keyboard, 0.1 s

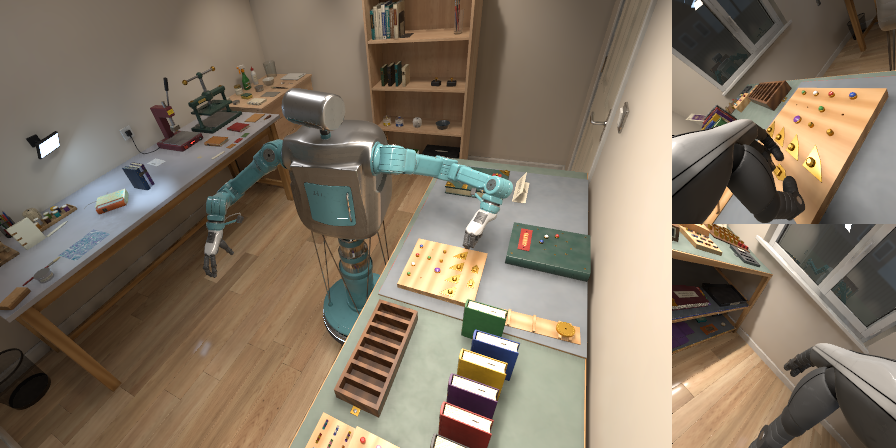R -577 886 921, 0 100 0, -37 0 -93, 96, tips 15 -12 123, 21 106 124, 4 106 125. L 354 926 913, -1 100 -2, 71 2 71, 15, tips 17 -25 106, 17 -69 108, 7 -43 74. Base. Camera 1014, -10 63 77, 99 15 0

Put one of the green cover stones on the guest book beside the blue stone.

L> a26 s1 e4
